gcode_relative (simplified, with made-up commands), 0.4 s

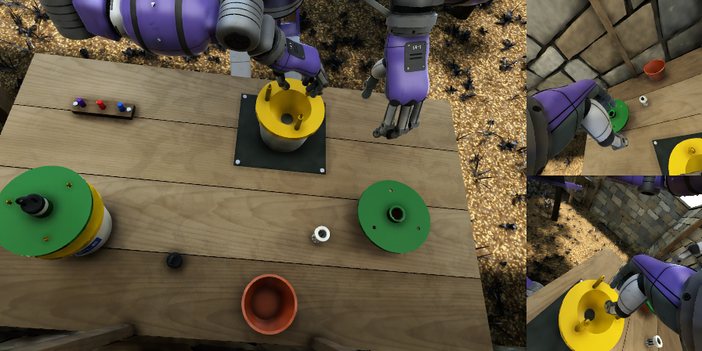R 386 -52 199, 1 11 -99, 8 99 11, 29, tips 16 27 123, 21 69 124, 4 74 124, -13 80 121. L 525 41 292, 0 0 -100, -100 -1 0, 64, tips 15 -8 124, 21 -86 125, 4 -87 125, -12 -87 122. Base. Camera 781 -251 751, -34 15 -93, 19 98 9

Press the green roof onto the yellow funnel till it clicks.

T1 G91 G1 X28.5 Y-50.1 Z39.9 A-1.9 B0.5 C-11.5 S47.7
T1 M100 (thumb) -0.8 -5.3 1.3
T1 M100 (index) 0.0 5.9 0.9
T1 M100 (middle) 0.1 3.1 0.7
T1 M100 (ring) 0.0 -1.0 -0.1
T2 G91 G1 X66.6 Y38.3 Z-54.9 A-0.2 B-0.1 C0.5 S44.3
T2 M100 (thumb) 0.0 -8.3 -0.6
T2 M100 (index) -0.1 3.4 0.0
T2 M100 (middle) 0.0 1.3 0.0
